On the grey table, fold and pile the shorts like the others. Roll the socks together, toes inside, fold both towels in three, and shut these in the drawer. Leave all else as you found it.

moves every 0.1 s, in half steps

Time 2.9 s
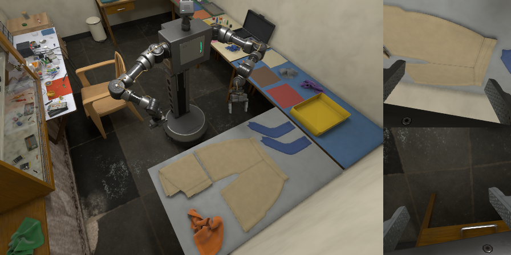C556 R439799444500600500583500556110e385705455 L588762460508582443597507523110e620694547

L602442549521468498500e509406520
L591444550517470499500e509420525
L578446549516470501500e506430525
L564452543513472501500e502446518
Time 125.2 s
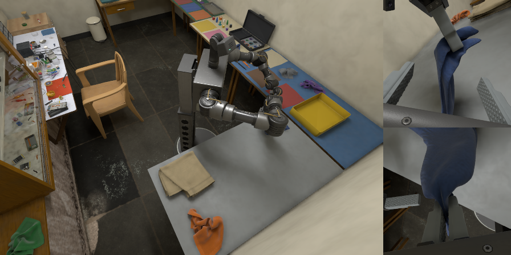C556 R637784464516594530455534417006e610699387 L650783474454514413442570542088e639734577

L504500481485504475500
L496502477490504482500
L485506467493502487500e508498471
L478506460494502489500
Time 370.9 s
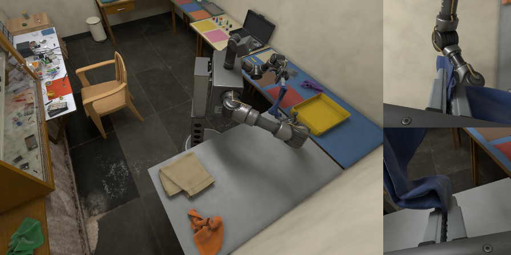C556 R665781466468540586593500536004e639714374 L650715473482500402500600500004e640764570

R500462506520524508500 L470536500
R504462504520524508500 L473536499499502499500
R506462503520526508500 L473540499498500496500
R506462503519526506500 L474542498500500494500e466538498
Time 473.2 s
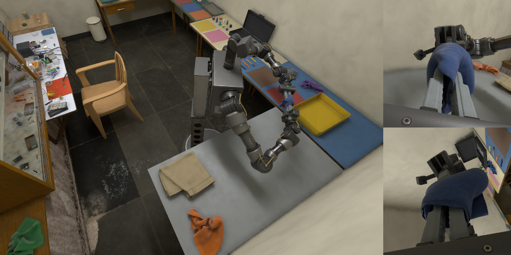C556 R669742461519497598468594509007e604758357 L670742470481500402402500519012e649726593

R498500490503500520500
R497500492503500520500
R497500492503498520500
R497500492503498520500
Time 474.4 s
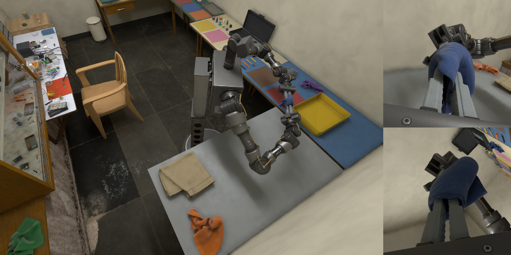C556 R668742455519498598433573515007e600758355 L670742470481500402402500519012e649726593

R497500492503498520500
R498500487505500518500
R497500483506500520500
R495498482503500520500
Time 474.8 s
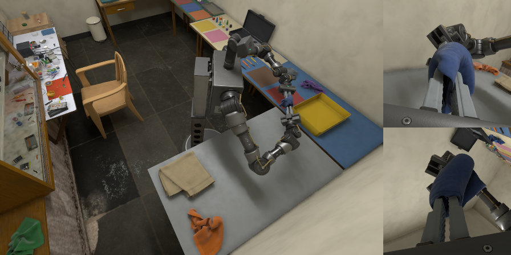C556 R667742453519498598425564516007e599758354 L670742470481500402402500519012e649726593

R495498479503500520500
R495500476503500517500
R495500470505500515500
R493500466503500514500
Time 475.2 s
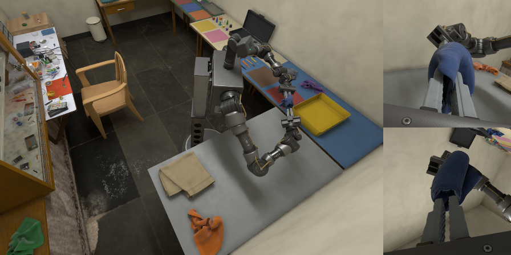C556 R666742448519498598416552518007e596757351 L670742470481500402402500519012e649726593

R493500466502500513500
R494500475500498508500
R495500482502498504500
hold
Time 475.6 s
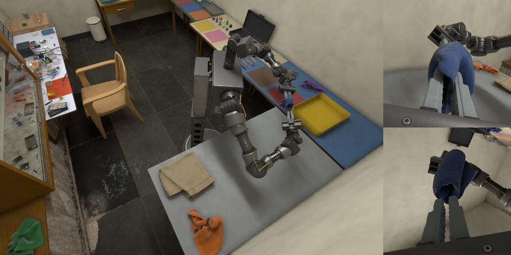C556 R665742442519498598413546518007e593755348 L670742470481500402402500519012e649726593

hold
hold
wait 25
R498500496494500500500 L504514501503500497500
R498502493489500500500 L509530503504500496500
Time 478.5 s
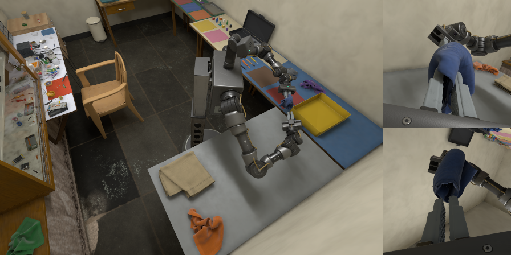C556 R665742442519499598413546517007e593755348 L671742470481501402402500519012e649726593

R498506487482500502500 L513550504507500496500
R498508484477500501500 L514564505510500493500
R495508482475500501500 L516572507511500491500
R494508483475500504500 L517572508511500491500
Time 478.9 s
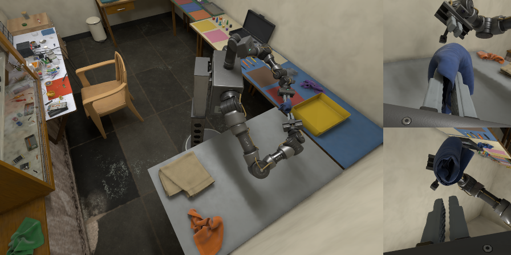C556 R665743439519511598413548511007e594748345 L673752471481506402402503519012e650728591

R494510483475500504500 L516570509511500491500
R491512486473498502500 L516568509511500491500
R490512488472498501500 L514566508511500491500
R487512488473496502500 L513562510511500491500
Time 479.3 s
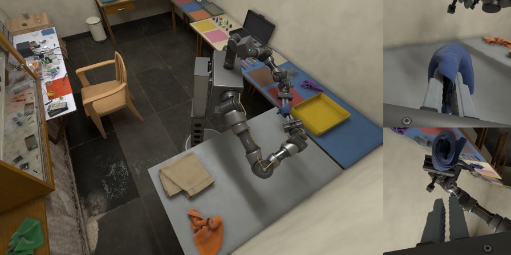C556 R663745436518531593412548501007e596741342 L677768473481516403402508520012e650730588

R486514489470494502500 L513564512510500490500
R486514489469492501500 L513562512510502487500
R484516491469492501500 L512562514510502487500
R484518488469492501500 L510560515511502488500
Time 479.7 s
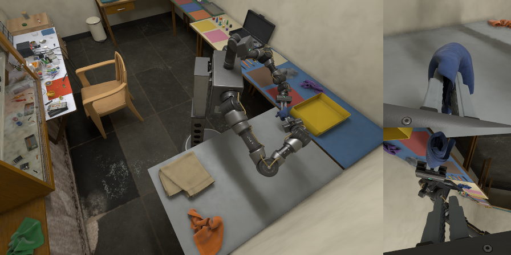C556 R660748434514550586412546487007e601734342 L679781475482524405403514522012e651732585

R481520488469492501500 L509560517511502488500
R480522486469492501500e526458502 L509556517511504486500
R480522489469492501500e524450501 L508554518510504487500
R481522488469492501500e521450501 L506552520510502487500
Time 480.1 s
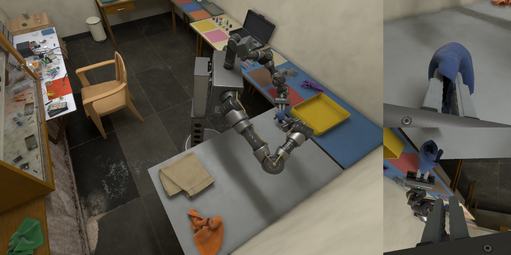C556 R657752431510565576413542475007e605726342 L681791478482531407405519525012e652734583

R483518489475494501500e517460502 L506544517508502488500
R487514493482494499500e511474502 L505532513507502493500
R493508496489496500500 L503516506
L499506501501500499500
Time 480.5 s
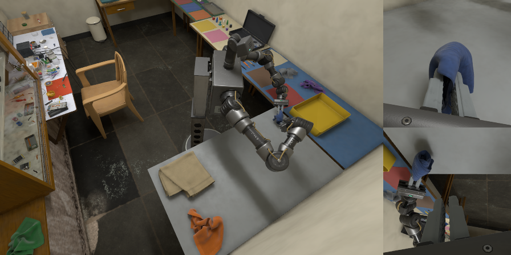C556 R654756429507576565414538465007e608720343 L682799481482537409407523527012e652735581

hold
hold
hold
hold
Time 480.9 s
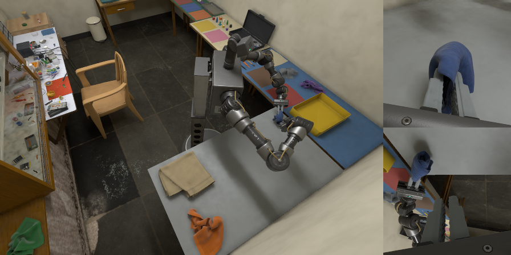C556 R654756429506577564414537464007e609720343 L682800481483537409407523527012e652735582

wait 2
R497502500496500499500 L499504501500502494500
R493506499490498499500e509482503 L499508501500502492500
R490512499483496501500e516470507 L496512502500504489500
R487514499479496502500e523460511 L494516503498506487500
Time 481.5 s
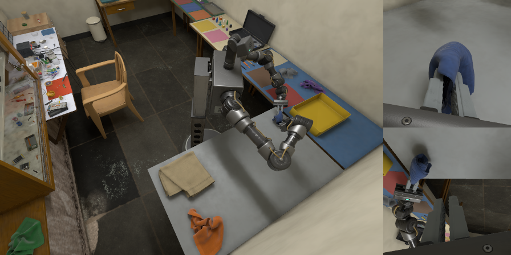C556 R653757429506581559415535461007e610717344 L682801481483538409408527529012e652735581

R487516499476496502500e529462516 L493518504498506484500
R486516498475496501500e530458517 L493518507500506486500
R486518498475496501500e530458520 L492516506500506486500
R487516496476496502500e532456522 L493514504498506484500
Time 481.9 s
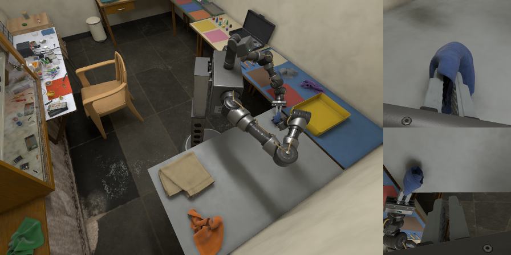C556 R650761429504589545416527453007e616709347 L680804482483539410412536532012e652736581

R486516498476496502500e532460527 L492516503498506484500
R486518498475496501500e535458530 L492516503498506484500e500502497
R487520499475496501500e535458536 L489516503499508483500e504506504
R487516499473496502500e535454539 L490514505498508482500e504504504
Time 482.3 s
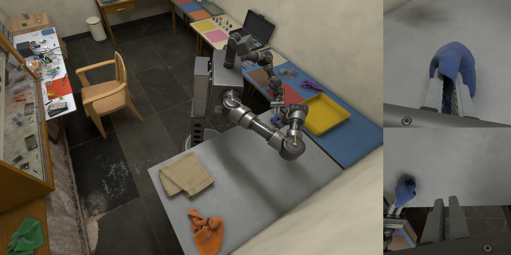C556 R647765428502596529417517447007e622701353 L678808483483541410418545536012e651736580

R487512499476498502500e535452541 L492510503495510479500e503500500
R486514498475500501500e535454544 L489512503496510477500e500502500
R486516498475500501500e536456550 L487512502496510477500e499504499
R487516499476500502500e536458553 L487510502496510477500
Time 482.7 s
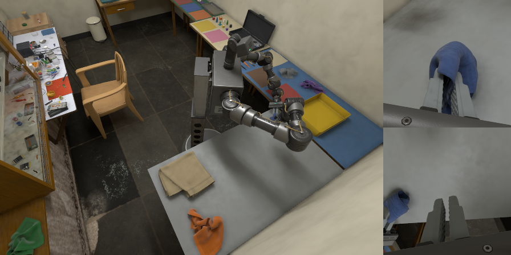C556 R645767428501599514417509444007e629691362 L677810483484541410427556539011e652736580

R489514500480500501500e528466546 L490510502495510482500
R492508500486500500500e520474538 L493508502497508486500
R496504499492500500500
L496500499498502496500
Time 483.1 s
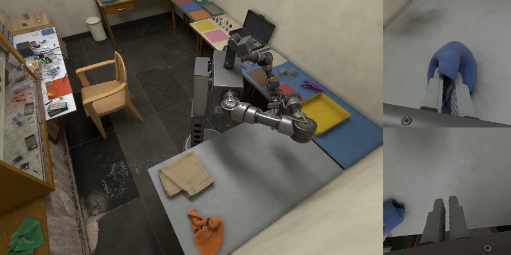C556 R643769428501600501417501444007e634686369 L675812484483541410435564541011e652737580

hold
L500500500
hold
hold
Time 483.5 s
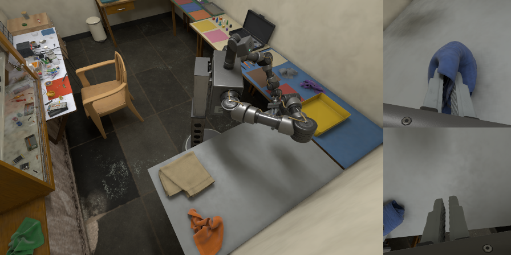C556 R643770428500600500417501444007e634686370 L675812484483540410436565541011e651737580

L499500499501500499531
hold
hold
hold
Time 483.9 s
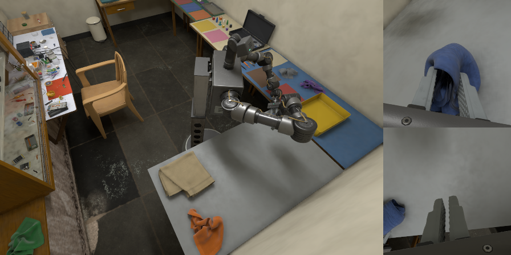C556 R643770428500600500417501444007e634686370 L675812484483541410436565542028e652737580

hold
hold
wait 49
L500496506
L503494511
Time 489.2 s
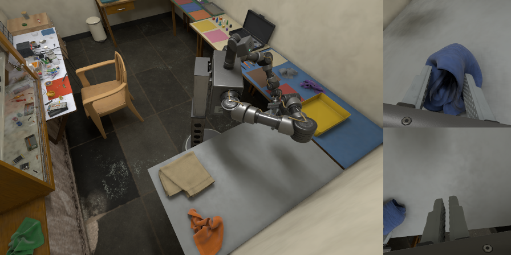C556 R643770428500600500417501444007e634686370 L675812484483541410436565542042e652736580

L503490520
L505486527
L507484531
L505484532502498504500
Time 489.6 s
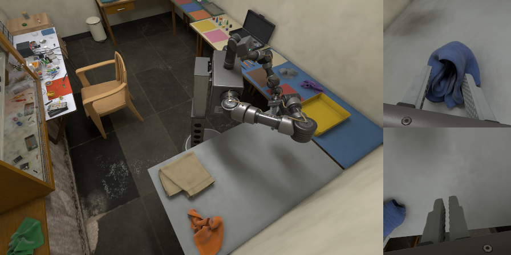C556 R643770428500600500417501444007e634686370 L676809489483541410436565542042e651734584

L505486535504498507500
L508486538504496507500
L507486534504496507500
L504486525506496508500
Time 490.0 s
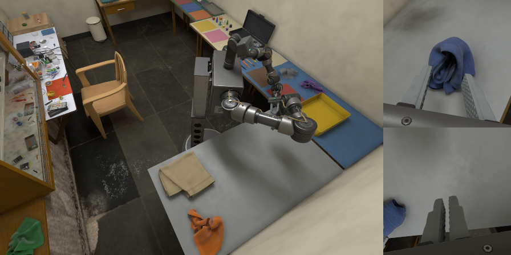C556 R643770428500600500417501444007e634686370 L677806496484543411432561542042e650730589

L503484514510492512500
L502484507515488517500
L500482503516484521500
L500482500518482522500
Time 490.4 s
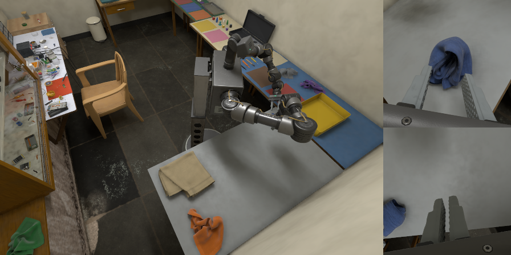C556 R643770427500600500417501444007e634686370 L678803498485549414423549541042e650725592

L500482500520482522500
L499480499520482522500
L496478496519482521500
L493478496518482522500
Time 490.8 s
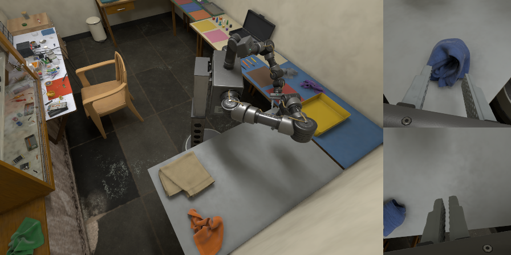C556 R643770428500600500417501444007e634686370 L677799498488558419412531535042e651718593

L490478493518482522500
L490478490519482521500
L487476488520484522500
L484474485519484521500
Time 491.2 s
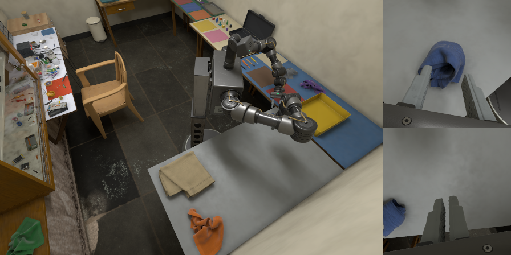C556 R643770428500600500417501444007e634686370 L675795496488566426404513527042e652712591

L484478485516486518500
L485484486512488514500
L490490493507494510500
hold
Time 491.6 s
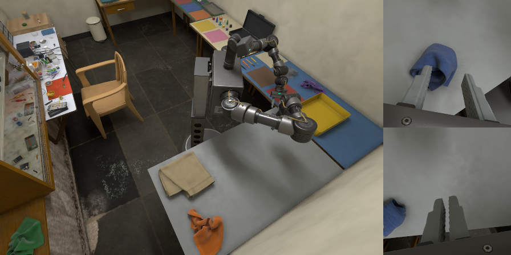C556 R643770427500600500417501444007e634686370 L672791493487571431402501519042e654707589

hold
hold
L499490504503494500513
L498478511508486500500
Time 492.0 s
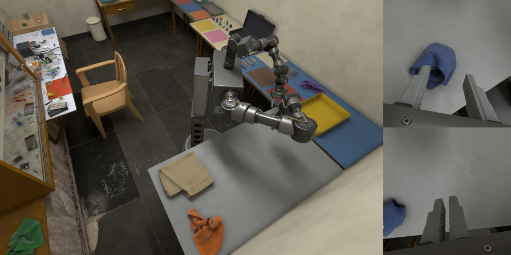C556 R643770428500600500417501444007e634686370 L672791494487572431402500518046e654707589

L495462520517478499500e492448517
L492454526521474501500e492436509
L491450527523472499500
L490454529523472499500
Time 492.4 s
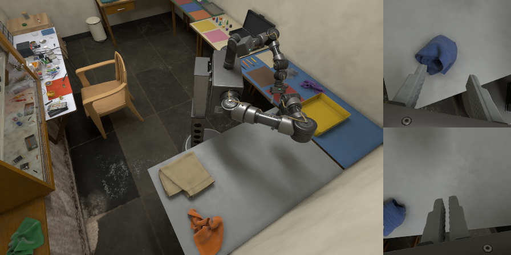C556 R643770427500600500417501444007e634686370 L671781499500581441400499498055e652695591

L491458530524472501500
L491464527523470502500
L489470526523470502500
L489476526521470504500
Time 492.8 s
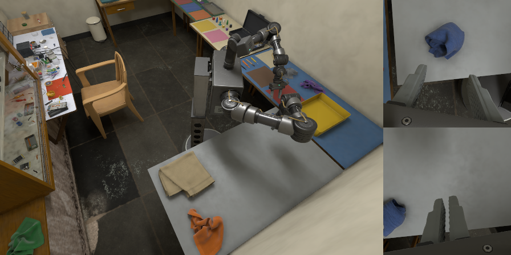C556 R643770428500600500417501444007e634686370 L669774505510589456403499478055e650684590

L488480524517468505500
L487484523514466508500
L487488523512466511500e495466482
L487488523512466511500
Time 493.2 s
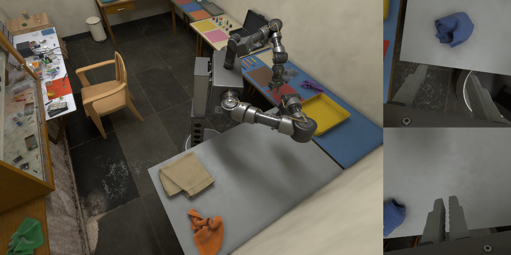C556 R643770428500600500417501444007e634686370 L666771509513593467411497455055e649677586

L484488523512466511500
L482488522512466511500
L484488520512466511500
L484490520510466510500
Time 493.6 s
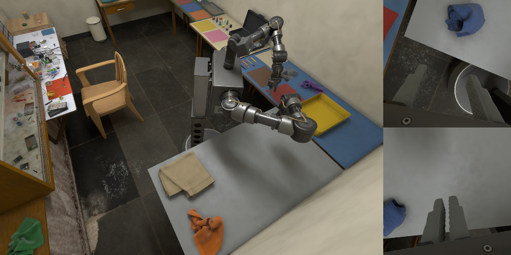C556 R643770428500600500417501444007e634686370 L663769513513596476422495437055e648671583

L482490519510466510500
L482492519510466512500
L482492519512466511500
L481494518512466511500e498478476
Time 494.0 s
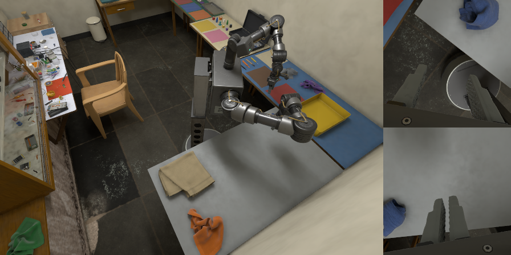C556 R643770428500600500417501444007e634686370 L659767518510599487443495418055e648667580

L479494516510466510500e496478477
L479496516510466510500
L478496518512466511500
L479498516512468511500
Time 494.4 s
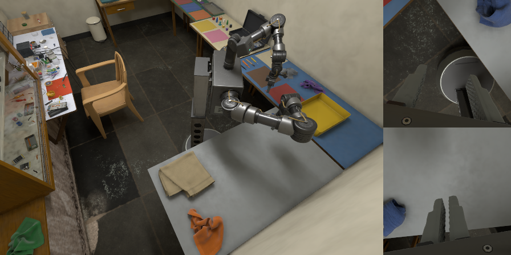C556 R643770428500600500417501444007e634686370 L655766520505600495461498408055e647664576

L485498513509474508500
L489500509506480505500
L493500504503488503500
hold
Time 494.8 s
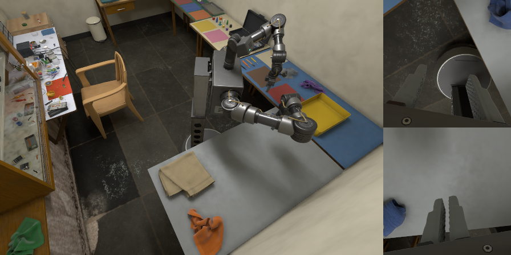C556 R643770428500600500417501444007e634686370 L653766522501600500476501403055e648663574

hold
hold
B500500498
B500500494
B500500486
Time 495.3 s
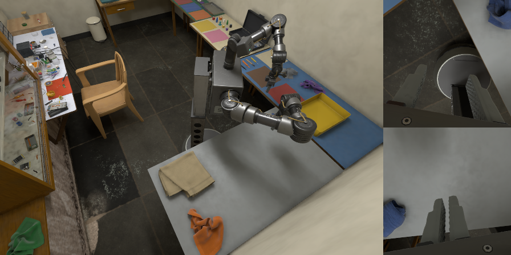C556 R643770427500600500417501445007e633686369 L653766521501600500474500403055e648663573

B500500478
B500500471
L500498497 B500500465
R499500499 B500500458
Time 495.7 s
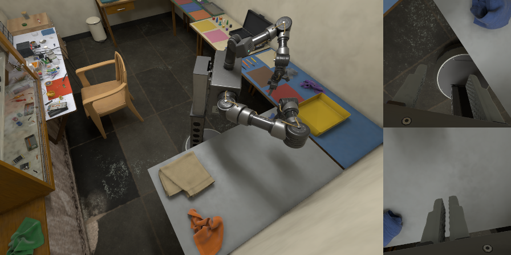C556 R636770417500600500412501453007e623686362 L656766511501600500465500406055e655663564

B500500452
L499500499 B500500446
R499500499 B500500440
B500500436
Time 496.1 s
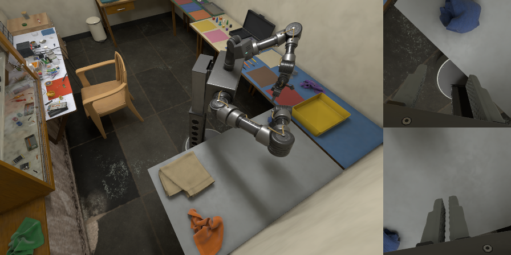C556 R623770403500600500405501469007e601686351 L658766491501600500450501413055e666663545

L499500499 B500500432
B500500428
B500500424
R499498499 B500500421
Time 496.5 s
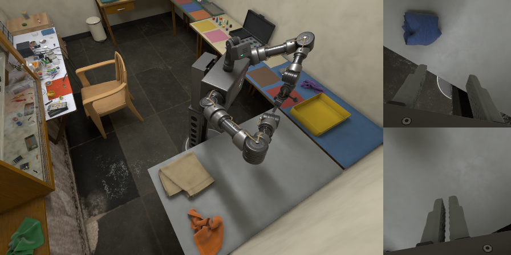C556 R602770387501600500400501491007e570686342 L656766465501600500432500427055e676663517

B500500420
B500500417
R499500501 B500500417
L500498500 B500500416
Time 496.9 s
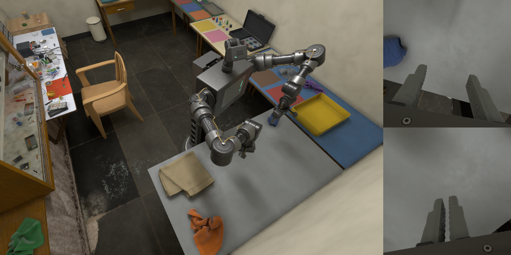C556 R575770376501600500401501516007e533686340 L647766438501600500416501446055e679663484

B500500416
B500500418
B500500420
B500500422
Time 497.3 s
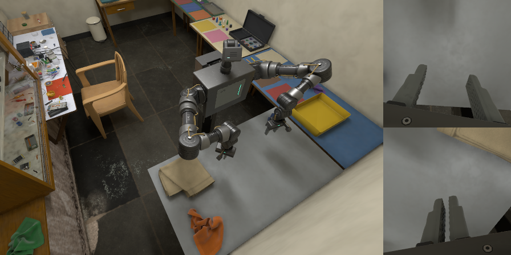C556 R546770372501600500408501540007e496686347 L631766414501600499405501469055e673663450

B500500426
B500500429
B500500432
B500500437
